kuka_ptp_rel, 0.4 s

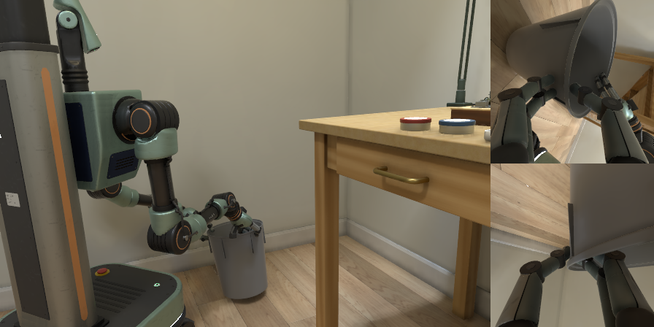R joints -3 0 97 -14 -55 -79, 550 -287 282, 63 -20 -75, 17 98 -13, 0, tips 0 -7 144, 12 8 145, -12 4 146. L joints 31 -11 35 58 -64 82, 559 -80 265, 12 -87 -48, 16 -46 87, 20, tips 0 5 143, 12 -34 146, -12 -31 146. Torso joints 237. Camera -653 -830 855, 88 42 -21, 42 -91 -5

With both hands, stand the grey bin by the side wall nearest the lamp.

R: PTP_REL {A1 -0.88, A2 2.11, A3 -0.63, A4 1.65, A5 1.39, A6 0.76}
R: GRIP(0.5)
L: PTP_REL {A1 0.20, A2 -0.58, A3 3.73, A4 -5.76, A5 -3.44, A6 4.26}
L: GRIP(25.8)
L: SET_thumb({thumb_x 0.0, thumb_y 12.4, thumb_z 1.4})
L: SET_index({index_x 0.0, index_y 1.2, index_z 0.1})
